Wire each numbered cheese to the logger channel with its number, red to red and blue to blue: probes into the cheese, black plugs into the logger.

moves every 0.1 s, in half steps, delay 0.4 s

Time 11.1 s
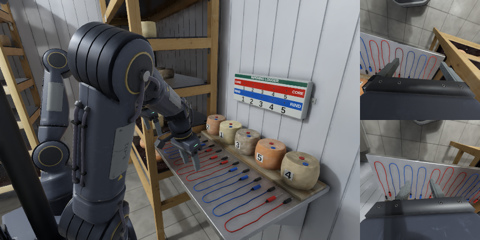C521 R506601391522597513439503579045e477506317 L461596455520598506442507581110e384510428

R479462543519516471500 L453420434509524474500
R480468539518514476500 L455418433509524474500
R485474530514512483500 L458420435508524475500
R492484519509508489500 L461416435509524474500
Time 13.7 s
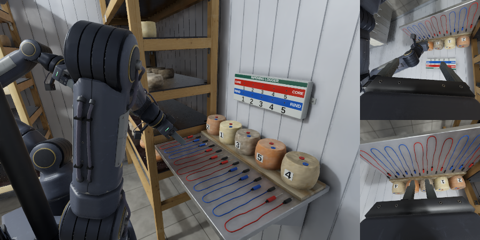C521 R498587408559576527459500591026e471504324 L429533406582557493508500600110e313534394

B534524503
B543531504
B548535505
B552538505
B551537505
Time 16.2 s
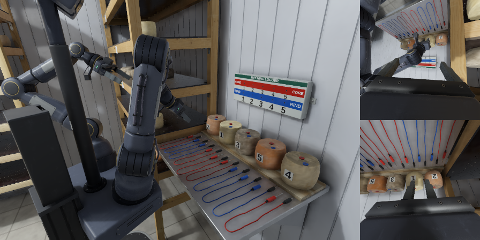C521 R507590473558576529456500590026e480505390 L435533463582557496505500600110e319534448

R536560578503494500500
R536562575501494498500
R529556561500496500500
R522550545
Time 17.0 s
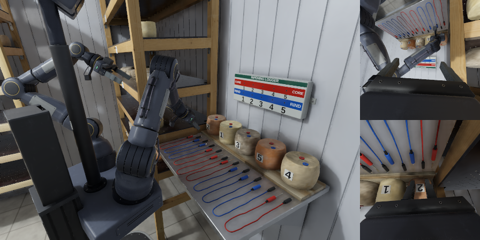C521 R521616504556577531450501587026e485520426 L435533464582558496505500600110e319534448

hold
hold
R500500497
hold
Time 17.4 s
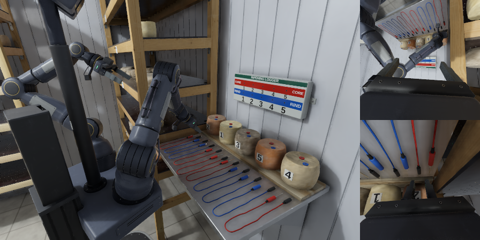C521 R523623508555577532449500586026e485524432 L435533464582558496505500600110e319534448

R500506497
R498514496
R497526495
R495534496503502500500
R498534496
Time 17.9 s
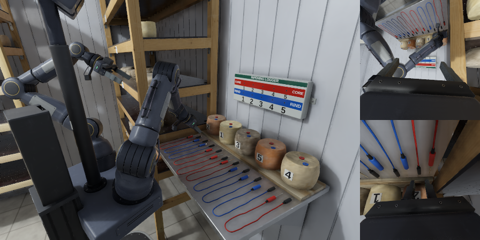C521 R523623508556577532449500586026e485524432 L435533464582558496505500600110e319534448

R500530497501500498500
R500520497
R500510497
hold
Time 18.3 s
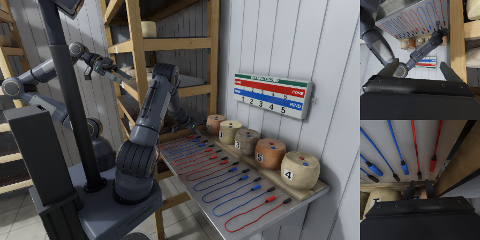C521 R523628508556576533450500586026e484526435 L435533464582558496505500600110e319534448

hold
R500502497499500502474
hold
hold
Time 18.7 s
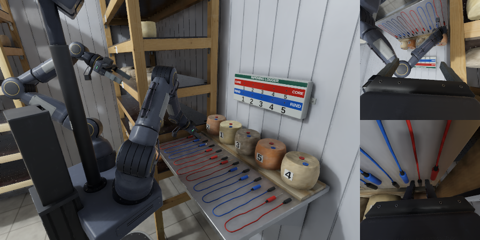C521 R522632508556576533450500586026e483528438 L435533464582557496505500600110e319534448

hold
hold
hold
hold
hold
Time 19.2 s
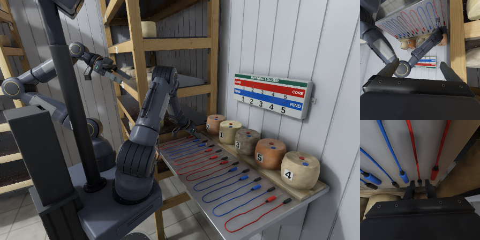C521 R522632508556576533450500586026e483529438 L435533464582557496505500600110e319534448

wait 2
R500486497
R498466493
R497432485
R499410473
R507396464500502500500
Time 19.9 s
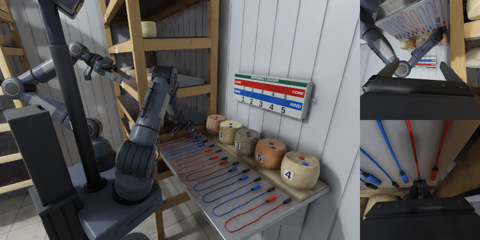C521 R522632508556576533450500586011e483528438 L435533464582557496505500600110e319534448

R515398458500504500500
R519396453
R520400452500502500500
R520398452500502500500
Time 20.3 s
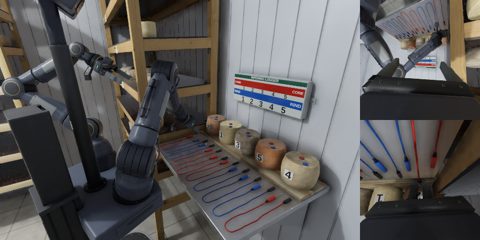C521 R522620505556576533450500586010e484522429 L435533464582557496505500600110e319534449

R522400453500504500500
R520400454
R520398454
R520400452500502500500
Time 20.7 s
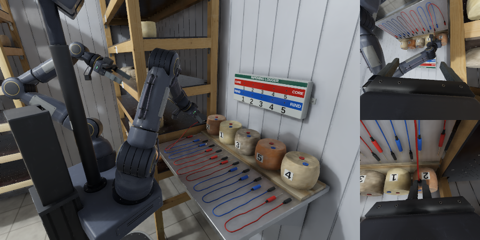C521 R525599496556576532451500587010e486512412 L435533464582557495505500600110e319534449

R523398451500504500500
R520400454
R522398456500504500500
R531402458
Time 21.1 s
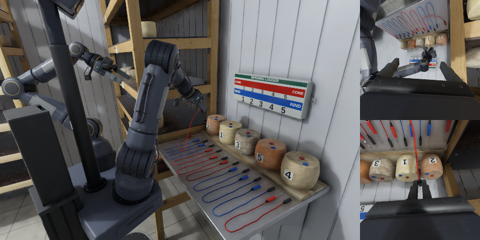C521 R529579487557576531452500588010e486508396 L435533464582557496505500600110e319534449

R543410468
R567432492500502500500
R589458515
R599484534498502499500
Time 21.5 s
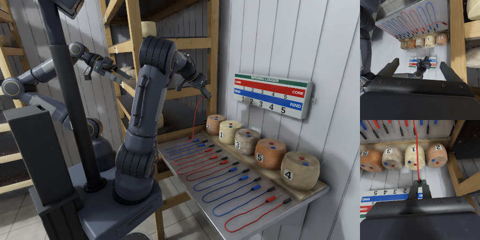C521 R534558477557576530454500589010e485506383 L435533464582557496505500600110e319534449

R594498540
R571506534
R549508523
R532508514
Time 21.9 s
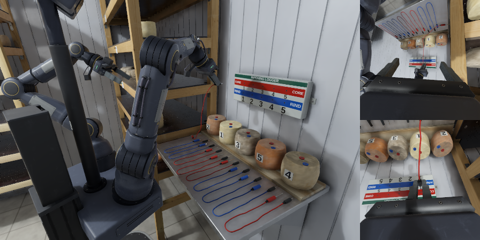C521 R547543475557577529455499590010e487507385 L435533463582557496505500600110e319534448

R527510512
R525512511
R525512511
R523510509
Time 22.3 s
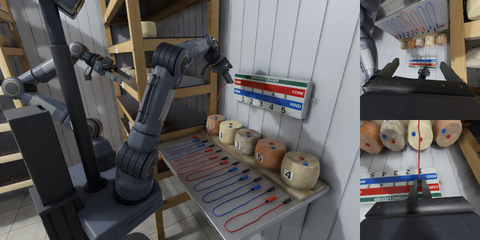C521 R562544482558577528456500590010e493510397 L435533464582558496505500600110e319534448

R521508510
R512506505
hold
hold
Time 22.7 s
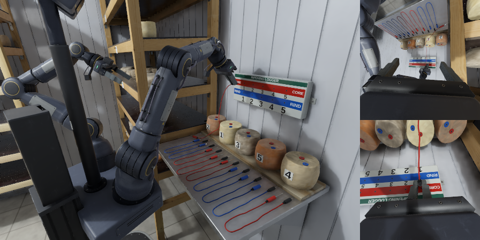C521 R568547485558577528456500590010e495513401 L435533464582558496505500600110e319534448

hold
hold
hold
R497496497
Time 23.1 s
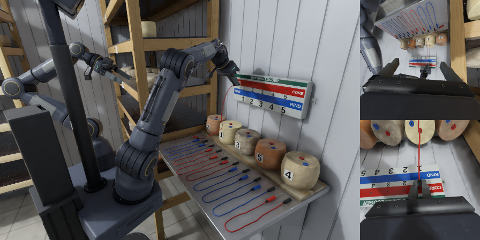C521 R571548486558577528456500590010e497514403 L435533464582558496505500600110e319534448

hold
hold
hold
R507496501
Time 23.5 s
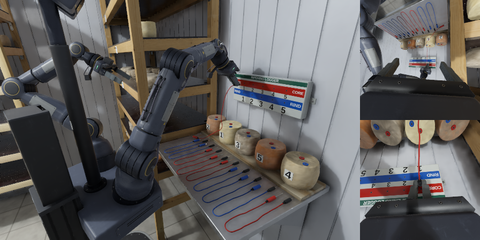C521 R571548486558577528456500590010e497514403 L435533464582558496505500600110e319534448

R515494504
R518496507
R519498508502502501500
R520498507
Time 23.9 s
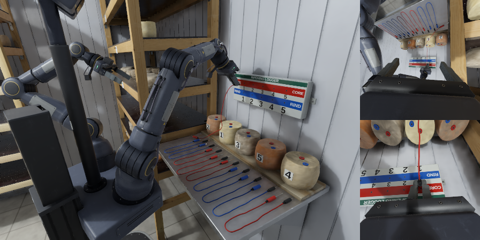C521 R571548486558577528456500590010e497514403 L435533464582558496505500600110e319534448

R519498506
R519498508
R521498510
R527498512500500497500
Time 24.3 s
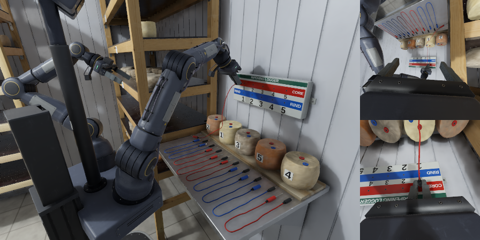C521 R574547488557577528456500590010e499516407 L435533464582558496505500600110e319534448

R529498512
R529498512
R526498509
R512498502
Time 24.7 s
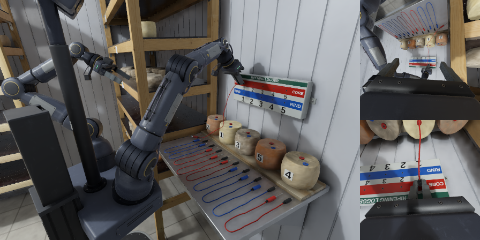C521 R578547490557578528457500590010e501519411 L435533463582557496505500600110e319534448

R498498496
R497498495
R495498496
hold
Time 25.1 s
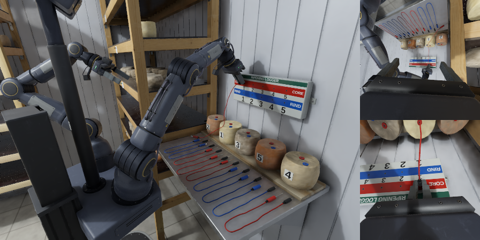C521 R579547490556579526457500590011e503522414 L434532463582557496505500600110e319534448

hold
R509498502
R522498508
R531498513
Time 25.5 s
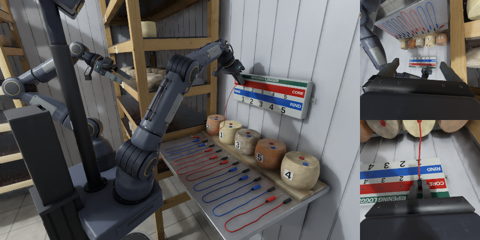C521 R579547490558577528456500590011e501519411 L435533464582558496505500600110e320534449

R537498515
R534498513
R528498510
R512498502
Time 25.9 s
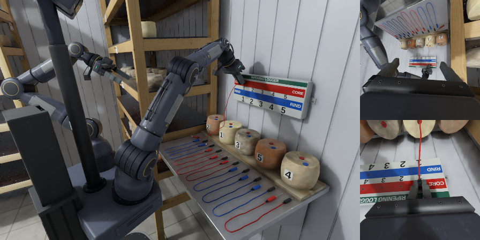C521 R579547490556578527457500590011e502521413 L434532463582557496505500600110e319534448

R500498497
R498498496
hold
hold
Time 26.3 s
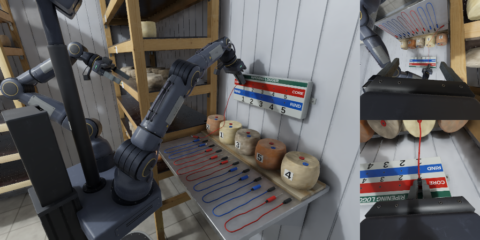C521 R580547491556579526457500590011e504524416 L434532463582557496505500600110e319534448

R497498497
R495498496
R494496495
hold
hold
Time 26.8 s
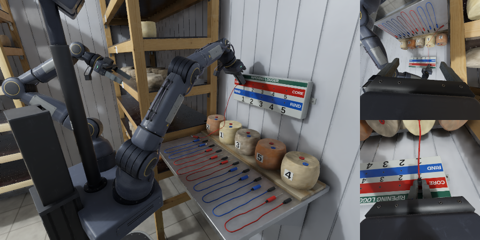C521 R580547491558577528456500590011e502521413 L435533464582558496505500600110e320534449

R494496495500500500510
R494496495500500500508
hold
hold
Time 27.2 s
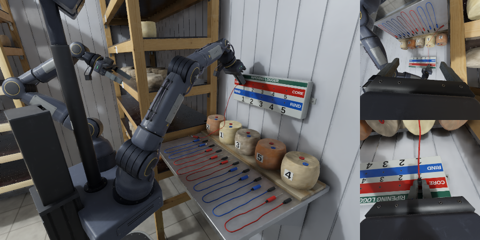C521 R580548491558576528456500590011e502520412 L435533464582558496505500600110e319534448

hold
hold
hold
hold
hold
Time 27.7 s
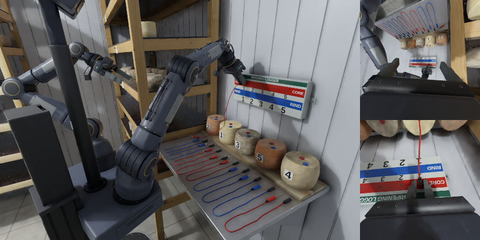C521 R580547490558576528456500590019e502520411 L435533463582557496505500600110e319534448

R488486492
R475474489500502503508
R445466485505508510500
R418470485510514519500e479476472
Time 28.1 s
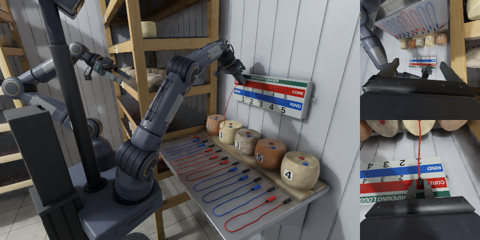C521 R580547491558576528456500590019e502520412 L435533464582558496505500600110e319534448

R397490491515522531500
R388510499520528541500
R382522503521532547500
R381524504521532547500
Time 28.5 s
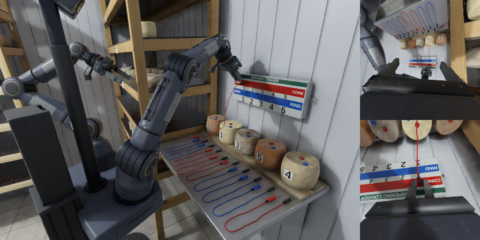C521 R572543489556578528460496591019e499518410 L435533464582558496505500600110e319534448

R384534507520534548500
R393546512518536547500
R416566518512536547500
R437588525508534546500
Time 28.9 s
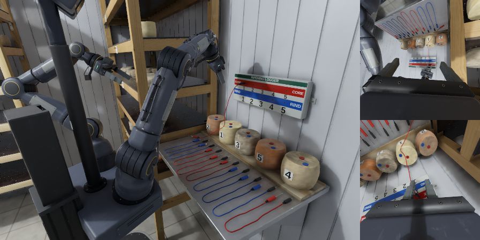C521 R549545489537588530483475595027e495513403 L435533464582558496505500600110e319534448

R461602530503532542500
R474606531502530538500
R481606531500528537500
R483602530501528535500
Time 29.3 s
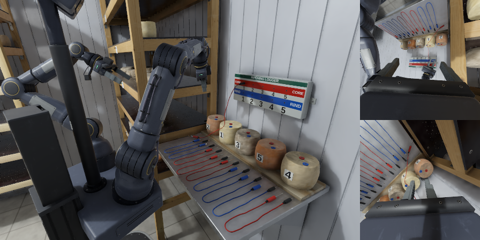C521 R529556492515593533518464592027e492511399 L435533463582558496505500600110e319534449

R481602531501528535500
R480606530501528535500
R481602529500526534500
R484596525498522530500
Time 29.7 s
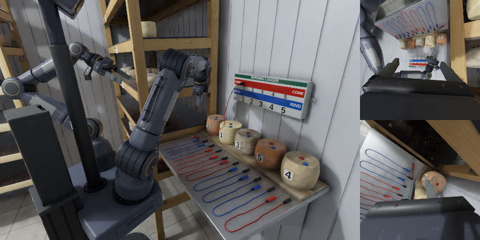C521 R523578499496594533545472585027e496515406 L435533464582558496505500600110e319534448

R487586518498518524500
R490576512500514518500
R495562506501510514500
R496560502500510513500
